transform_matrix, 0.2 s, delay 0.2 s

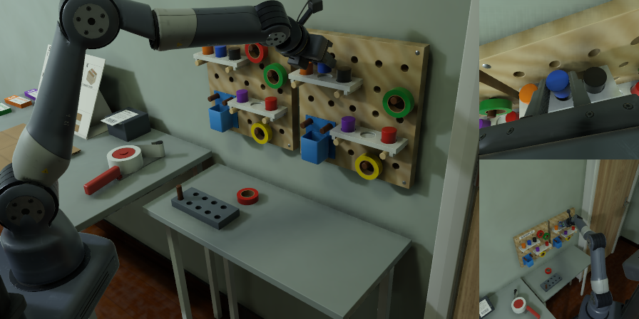R 476 -547 437, 70 -43 -57, -52 -85 1, 31. Camera -618 -588 793, 85 20 -48, 19 -98 -8
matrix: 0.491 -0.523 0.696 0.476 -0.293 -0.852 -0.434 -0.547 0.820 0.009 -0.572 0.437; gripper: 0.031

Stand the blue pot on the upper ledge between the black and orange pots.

matrix: 0.493 -0.523 0.696 0.476 -0.299 -0.853 -0.428 -0.547 0.817 0.003 -0.577 0.430; gripper: 0.000
